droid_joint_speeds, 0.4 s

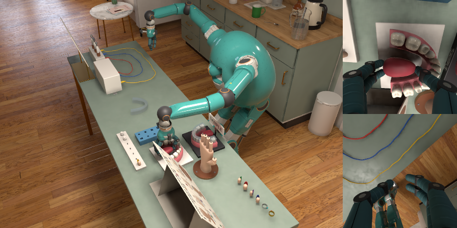R joints -25 105 52 97 104 -91 137, 402 -516 950, 0 -1 -100, -56 -83 0, 25, tips 0 -22 146, 12 20 147, -12 20 147. L joints 101 70 -75 54 -83 87 -165, 625 438 879, 1 0 -100, -99 -13 -1, 62, tips 0 39 145, 12 -41 147, -12 -39 147. Torso joints 400. Base. Camera 945 1535 2039, -24 -74 -63, -94 34 -4

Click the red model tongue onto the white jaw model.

[0.00, -0.01, 0.00, 0.01, -0.01, 0.00, 0.00, 0.80, 0.000, 0.000, 0.000, 0.000, 0.000, 0.000, 0.000, 0.000, 0.000, 0.01, 0.02, 0.01, 0.04, 0.00, 0.02, 0.02, 0.62, 0.000, 0.000, 0.000, 0.000, 0.000, 0.000, 0.000, 0.000, 0.000, 0.001, 0.000, 0.000, 0.000]
